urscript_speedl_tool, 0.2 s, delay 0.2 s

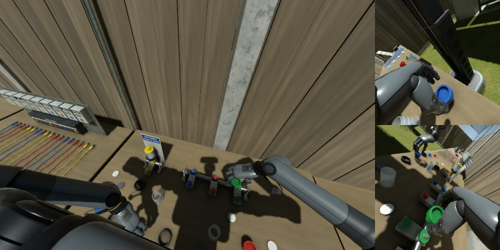R 247 640 265, -1 100 1, -96 -1 27, 45, tips 17 17 124, 26 78 125, 6 79 124, -15 73 121. L -240 708 93, -1 100 0, -78 -1 62, 62, tips 17 -7 124, 27 -86 124, 6 -86 124, -16 -86 121. Base. Camera 775, 0 68 73, 100 0 0

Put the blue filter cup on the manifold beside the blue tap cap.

speedl(in_tool([-0.014, -0.023, 0.014, -0.01, 0.01, 0.02]), a=5) # right
rq_move(174) # right
set_thumb([0.000, 0.000, 0.000]) # right
set_index([0.000, 0.000, 0.000]) # right
set_middle([0.000, 0.000, 0.000]) # right
set_ring([0.000, 0.000, 0.000]) # right
speedl(in_tool([0.000, 0.000, 0.000, 0.00, 0.00, 0.00]), a=5) # left
rq_move(90) # left
set_thumb([0.000, 0.000, 0.000]) # left
set_index([0.000, 0.000, 0.000]) # left
set_middle([0.000, 0.000, 0.000]) # left
set_ring([0.000, 0.000, 0.000]) # left
set_base([0.000, 0.000, 0.00])
